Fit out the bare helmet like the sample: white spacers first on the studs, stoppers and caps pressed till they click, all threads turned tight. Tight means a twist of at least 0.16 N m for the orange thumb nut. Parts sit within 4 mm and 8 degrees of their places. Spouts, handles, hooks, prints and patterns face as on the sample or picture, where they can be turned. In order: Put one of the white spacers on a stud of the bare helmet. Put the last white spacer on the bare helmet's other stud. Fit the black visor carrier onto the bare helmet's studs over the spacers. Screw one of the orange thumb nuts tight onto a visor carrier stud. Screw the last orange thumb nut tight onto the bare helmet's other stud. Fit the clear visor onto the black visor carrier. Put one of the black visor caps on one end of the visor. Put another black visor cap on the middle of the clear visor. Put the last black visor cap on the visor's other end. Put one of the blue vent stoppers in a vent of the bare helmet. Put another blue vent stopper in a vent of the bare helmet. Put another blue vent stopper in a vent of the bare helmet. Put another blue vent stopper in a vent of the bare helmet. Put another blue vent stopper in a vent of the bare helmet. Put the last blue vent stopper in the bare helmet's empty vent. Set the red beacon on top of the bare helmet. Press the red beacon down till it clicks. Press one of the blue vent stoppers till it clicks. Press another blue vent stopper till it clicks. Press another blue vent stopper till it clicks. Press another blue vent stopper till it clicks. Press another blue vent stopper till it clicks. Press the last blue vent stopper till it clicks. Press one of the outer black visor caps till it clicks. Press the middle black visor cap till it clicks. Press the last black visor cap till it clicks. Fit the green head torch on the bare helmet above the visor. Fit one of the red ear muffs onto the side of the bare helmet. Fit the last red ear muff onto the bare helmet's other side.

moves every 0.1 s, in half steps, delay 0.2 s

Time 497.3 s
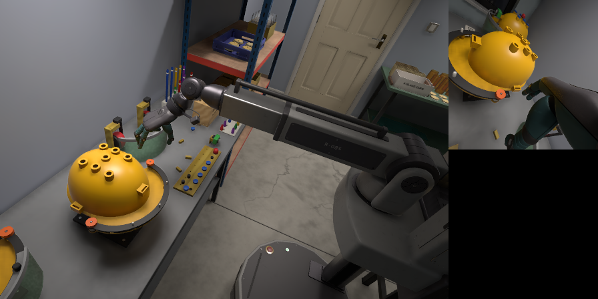C540 R466641413493600504407495464076t515501622i524594622m506591623r491531578l482532571e518592417

R489512532499534503500t500509500i500490501m500489500
R489512532499534503500t500507500i500489500m500489500
R489512532499534503500t500505500i500489500m500489500
R491512531499532503500t500505500i500491500m500489500
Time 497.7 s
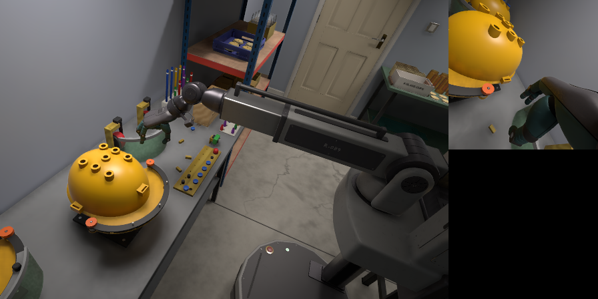C540 R464644420492600505401493489051t515513622i524582623m506577623r491531578l482532571e518595416

R491512531500532504500t500506500i500491500m500495500
R491512531500534504500t500507500m500495500
R488512530500534504500t500508500i500493500
R488512530502532503500t500509500i500494500
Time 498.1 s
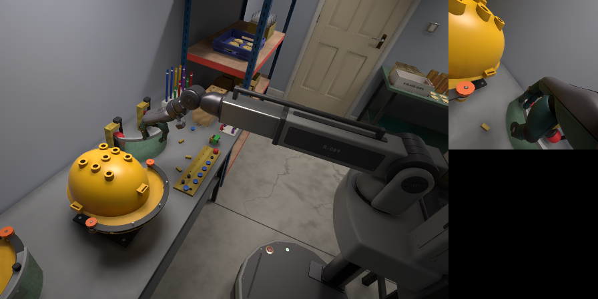C540 R462647426491599506402490515034t515520622i524571623m506567623r491531578l482532571e518598416

R491512531501532502500t500505500
R491512531499534503500t500501500
R489512532500534504500t500503500
R489512532502534503500
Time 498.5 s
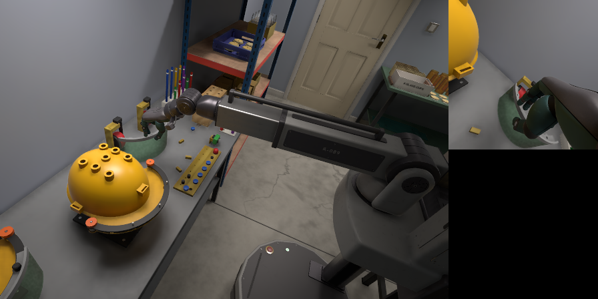C540 R459649433491599508409488539023t515527623i524565623m506565623r491531578l482532571e514601415

R489512532501532502500
R490512529501532502500
R490510527502530503500
R491510524502526503500
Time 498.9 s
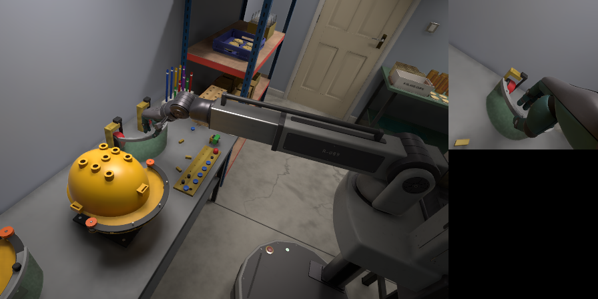C540 R457652440491599511422486560020t515530623i524565623m506565623r491531578l482532571e509604414

R493508520501520502500
R496504514502514499500
hold
R499502503
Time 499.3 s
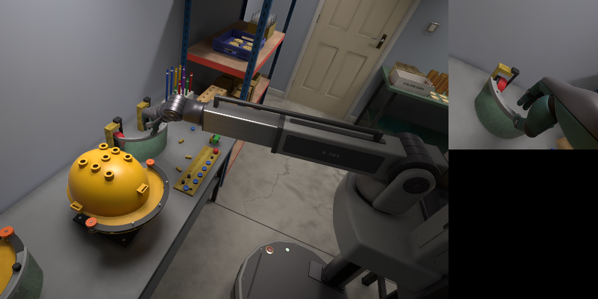C540 R455654444492599514432484572020t515530623i524565623m506565623r491531578l482532571e505606413

R501502502500500500500
R501500502
hold
hold
R501514502
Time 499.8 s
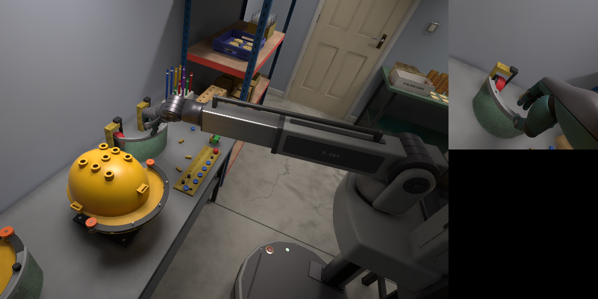C540 R455654444492599514433484572020t515530623i524565623m506565623r491531578l482532571e505606413

R501528502
R501532502
R499526503
R499516503
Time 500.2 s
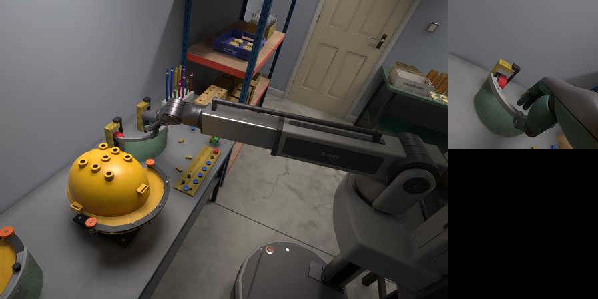C540 R456658444492599514433484572020t515530623i524565623m506565623r491531578l482532571e505610413

R501506502
hold
hold
Rt500503500i500497500m500498500
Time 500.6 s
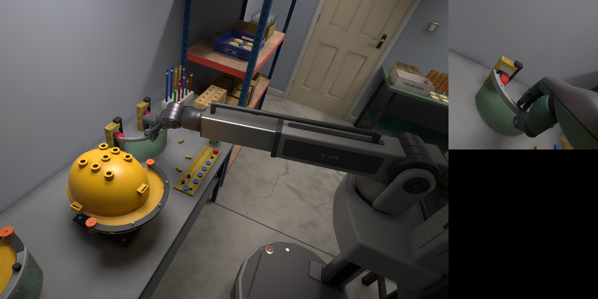C540 R456661444492599514433484572020t515530623i524565623m506565623r491531578l482532571e505612413

Rt500506499i500494499m500495500
Rt500506499m500495500
Rt499505500i500495499m500495500
Ri500496499m500495500
Rt500504500i500496499m500495500
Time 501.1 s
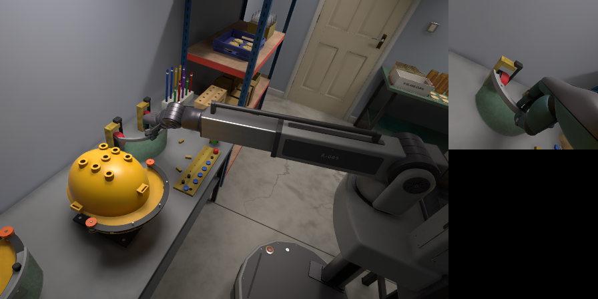C540 R456661444492599514433484572008t515536622i524559622m506560623r491531578l482532571e505612413

Rt500505500i500496499m500495500
Rt500501500i500501501
Rt502517492i498493498m500492495r500499498l501500499
Rt505533480i496484494m499484490r500499496l501499497
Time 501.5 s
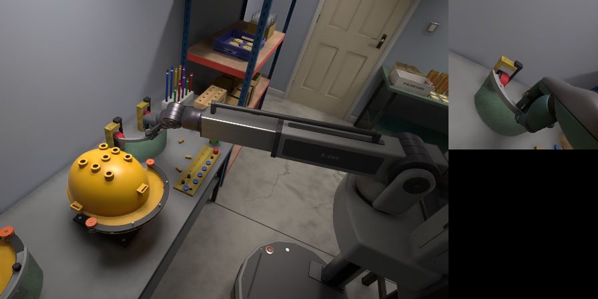C540 R456660444492599514433484572003t515538623i524556622m506555624r491531578l482532571e505612413

Rt508542469i495477490m498478485l502499496
Rt508540471r500499496l502499496
Rt508540471i497477489m499478486r500499496l502500496
Ri495478490r500499496l501499496
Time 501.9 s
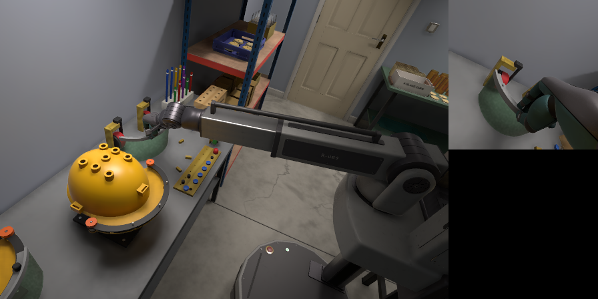C540 R456661444492599514433484572000t515541621i523555621m506554622r491530575l483531566e505612413

Rr500499496l501499496
Rr500499496l501499500
hold
Ri495479490
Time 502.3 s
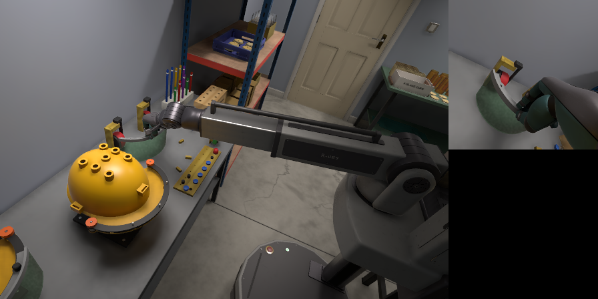C540 R456661444492599514433484572000t515541621i524554621m506554622r492529571l484530562e505612413

Rl501500502
hold
hold
hold
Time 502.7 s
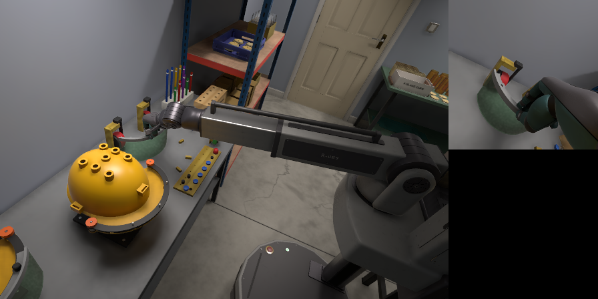C540 R456661444492599514433484572000t515541621i523555621m506554622r492529571l484529562e505612413

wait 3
R498492501
R498484501
R501480502
R501480502
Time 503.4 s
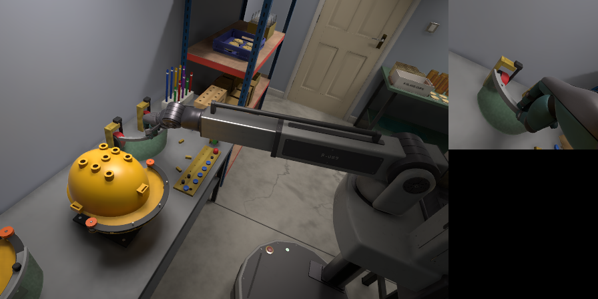C540 R455659444492599514433484572000t515541621i523555621m506554622r492529571l484529562e505611413

R501480502
R501482502
R499488503
hold
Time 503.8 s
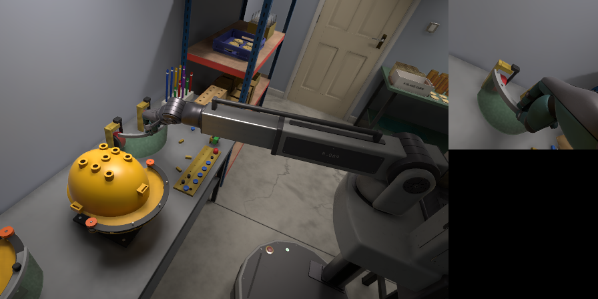C540 R456655444492599514433484572000t515541621i523555621m506554622r492529571l484529562e505607413

hold
hold
R500488500500498500500
R500472500
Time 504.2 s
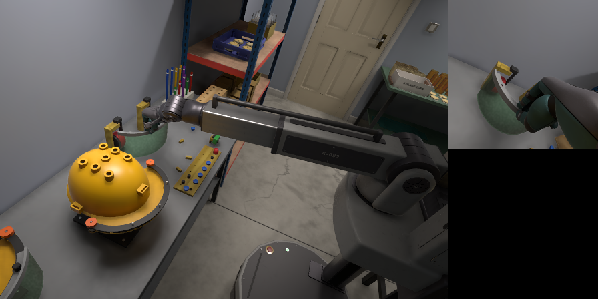C540 R456654444492599514433484572000t515541621i523555621m506554622r492529571l484529562e505607413

R502454499499498498500
R503440494499496498500
R507424484496496498500
R510412478496496498500
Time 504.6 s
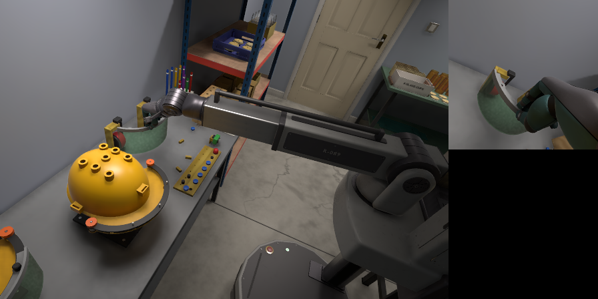C540 R456645443492599513431485571000t515541621i523555621m506554622r492529571l484529562e505598413

R514406469498494497500
R520406460497494495500
R524410454497494495500
R528414449498494497500
